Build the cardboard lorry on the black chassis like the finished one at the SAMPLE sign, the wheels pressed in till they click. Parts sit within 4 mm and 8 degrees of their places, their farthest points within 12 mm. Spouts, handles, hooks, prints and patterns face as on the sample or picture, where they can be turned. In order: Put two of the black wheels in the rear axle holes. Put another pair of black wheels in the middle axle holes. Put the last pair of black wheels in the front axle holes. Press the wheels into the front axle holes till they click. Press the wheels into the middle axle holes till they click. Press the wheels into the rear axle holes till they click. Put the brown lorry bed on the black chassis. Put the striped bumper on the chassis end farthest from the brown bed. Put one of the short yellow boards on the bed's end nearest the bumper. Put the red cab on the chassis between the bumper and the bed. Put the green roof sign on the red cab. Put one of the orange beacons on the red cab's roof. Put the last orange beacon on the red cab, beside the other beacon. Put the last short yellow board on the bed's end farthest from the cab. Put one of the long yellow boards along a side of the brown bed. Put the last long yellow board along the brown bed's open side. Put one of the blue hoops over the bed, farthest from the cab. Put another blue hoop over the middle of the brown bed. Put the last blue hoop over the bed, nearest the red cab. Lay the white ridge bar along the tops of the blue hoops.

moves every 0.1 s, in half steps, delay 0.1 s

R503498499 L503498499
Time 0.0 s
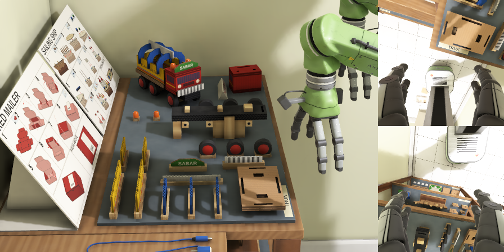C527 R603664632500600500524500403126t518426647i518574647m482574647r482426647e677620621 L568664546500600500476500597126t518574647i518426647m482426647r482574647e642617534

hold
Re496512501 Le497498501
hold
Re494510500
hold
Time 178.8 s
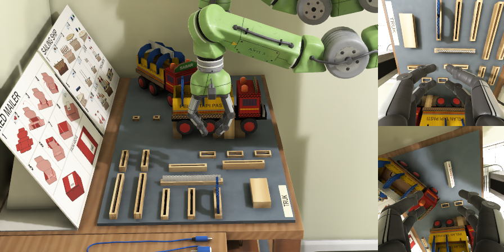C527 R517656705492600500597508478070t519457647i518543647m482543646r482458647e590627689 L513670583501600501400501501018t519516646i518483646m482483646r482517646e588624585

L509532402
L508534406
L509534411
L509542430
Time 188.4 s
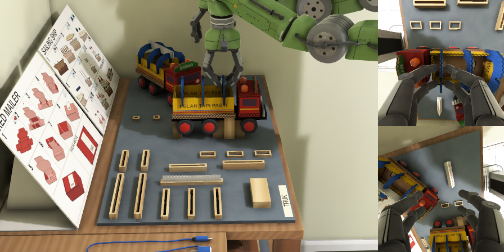C527 R517656705492600500597508478070t519457647i518543647m482543646r482458647e590627689 L523663641502600500400502502014t519515646i518485646m482485646r482515646e585622603

L501482496t500501500
L501466496500498500500
L499452489500492500500
L494448477500484500500
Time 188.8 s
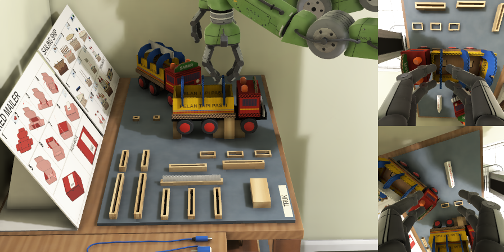C527 R517656705492600500597508478070t519457647i518543647m482543646r482458647e590627689 L522658640502600500400502500018t519516646i518483646m482484646r482516646e585619603

L489466461500474500500
L486490450500466500500
L486514445500462500500
L484526445500462500500
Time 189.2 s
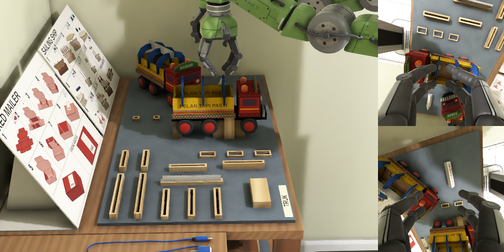C527 R517656705492600500597508478070t519457647i518543647m482543646r482458647e590627689 L519652632502600500402502480018t519517646i518483646m482484646r482516646e584615600

L482530444499462502500
L484532445497462501500
L486532445498462499500e500518481
L484532445500462500500e500510481
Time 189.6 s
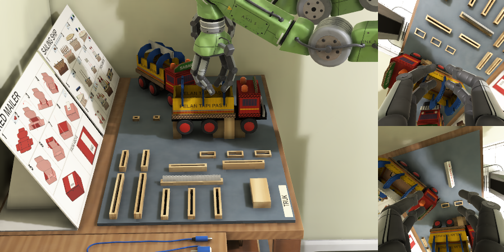C527 R517656705492600500597508478070t519457647i518543647m482543646r482458647e590627689 L515660619502600500414502450018t519517646i518483646m482484646r482517646e583622595

L484532443499462502500e500510481
L484532443499462502500
L484532445499462502500
L481530446497462501500
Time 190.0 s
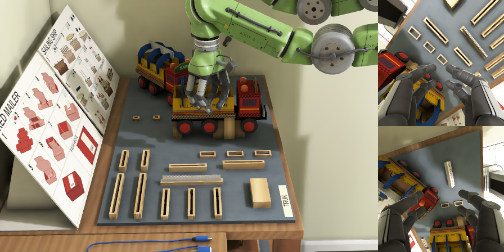C527 R517656705492600500597508478070t519457647i518543647m482543646r482458647e590627689 L511667607501600501432501427018t519517646i518483646m482484646r482517646e583626591

L483532447498460499500
L484532445500462500500
L484532445499462502500
L484530445499462502500
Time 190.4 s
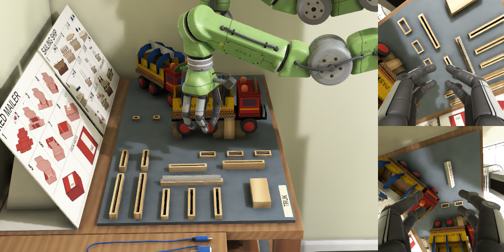C527 R517656705492600500597508478070t519457647i518543647m482543646r482458647e590627689 L506675595501600501456501410018t519517646i518483646m482484646r482517646e581631588

L485530447499462502500
L485532447499462502500
L484538445497462501500
L485546447498464499500
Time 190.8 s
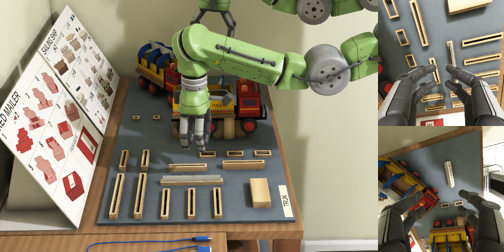C527 R517656705491600500597508478070t519457647i518543647m482543646r482458647e590627689 L502682583501600500483500401018t519517646i518483646m482484646r482517646e578635584

L488558458500470500500
L492562472499480502500
L498554487499490502500
L501536496
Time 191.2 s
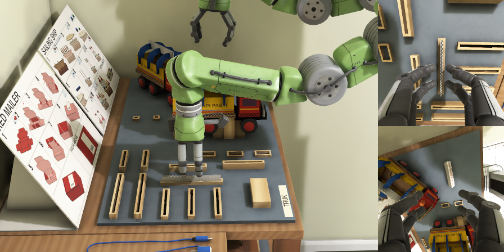C527 R517656704492600500597508478070t519457647i518543647m482543646r482458647e590627689 L500694577501600500499500400018t519517646i518483646m482484646r482517646e576639582

L504518501
hold
hold
hold
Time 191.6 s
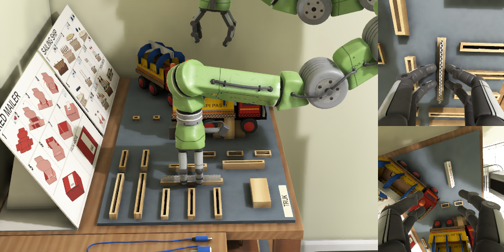C527 R517656705492600500597508478070t519457647i518543647m482543646r482458647e590627689 L500697577501600500500500400018t519517646i518483646m482484646r482517646e577641582

L501498498
hold
Lt500495500i500504500m500504500r500495500
hold
Lm500504500r500495500
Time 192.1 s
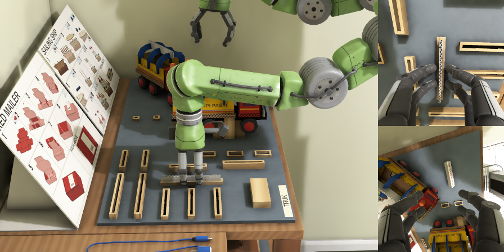C527 R517656704492600500597508478070t519457647i518543647m482543646r482458647e590627689 L500697576501600500500500400014t519514646i518485646m482485646r482515647e577641582

Lt500495500i500504500m500504500r500495500
Li500504500m500504500r500495500
Lt500496500i500504500m500504500r500495500
Lt500495500i500504500m500499500r500495500
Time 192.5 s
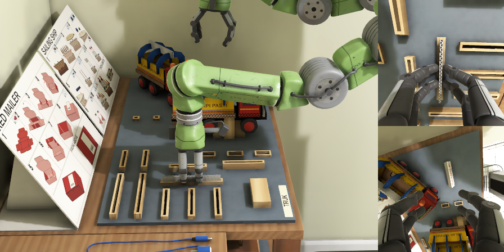C527 R517656705492600500597508478070t519457647i518543647m482543646r482458647e590627689 L500697576500600500500500400005t519509646i518488646m482489646r482510647e577641582

Lt500499499i500501499m500502499r500498499
Lt500494496i500510495m500511495r500489494
Lt500488493i500519490m500520490r500481489
Lt500486493i500522489m500524488r500477487
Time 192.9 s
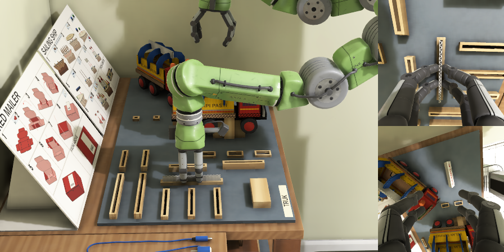C527 R517656704492600500597508478070t519457647i518543647m482543646r482458647e590627689 L500697576500600500500500400002t519507646i518490646m482489646r482508647e577641582

hold
Lr500476487
Li500520491
hold
Lt500486493i500519491m500520490
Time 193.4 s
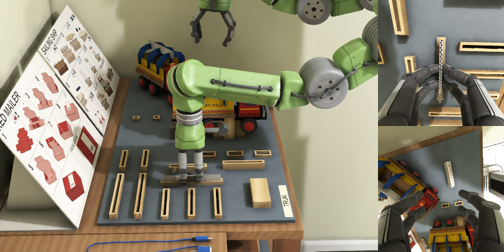C527 R517656705492600500597508478070t519457647i518543647m482543646r482458647e590627689 L500697576500600500499500400000t519507646i518492645m482492646r482508647e577641582

hold
hold
L501486503
L503470505
L504448514
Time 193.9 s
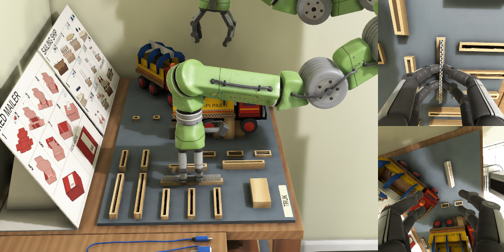C527 R517656704492600500597508478070t519457647i518543647m482543646r482458647e590627689 L500695576501600500499500400000t519507646i518492646m482492646r482507646e577640582

L506434527
L509434553
L510438574
L513442586
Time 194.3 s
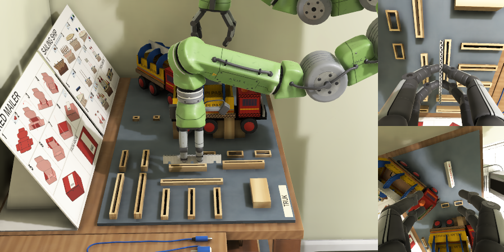C527 R517656704492600500597508478070t519457647i518543647m482543646r482458647e590627689 L501684583500600500499500400000t519507646i518492646m482492646r482507646e577637584

L512442588
L512442590
L512442590
L512442588
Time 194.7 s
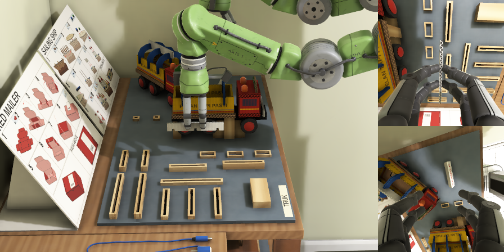C527 R517656705492600500597508478070t519457647i518543647m482543646r482458647e590627689 L504670604500600500499500400000t519507646i518492646m482492646r482507646e576630593

L513442586
L513442586
L513444586
L514446584
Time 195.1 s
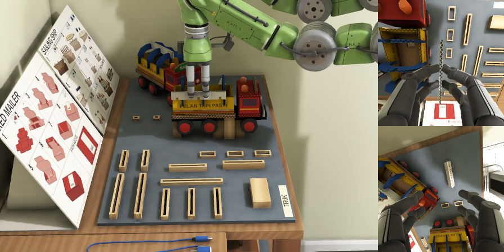C527 R517656705492600500597508478070t519457647i518543647m482543646r482458647e590627689 L506658623500600500500500400000t519507646i518492646m482492646r482507646e574621600

L512452577502502501500
L509474559
L508498542
L506516523
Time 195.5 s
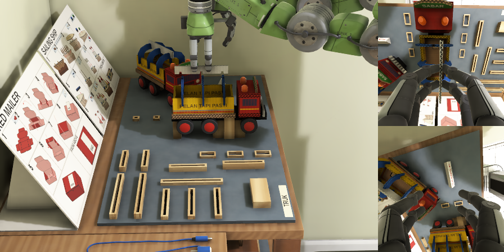C527 R517656705492600500597508478070t519457647i518543647m482543646r482458647e590627689 L508650638500600500499500400000t519507646i518492646m482492646r482507646e573615606

L504524508
L503518499
hold
hold
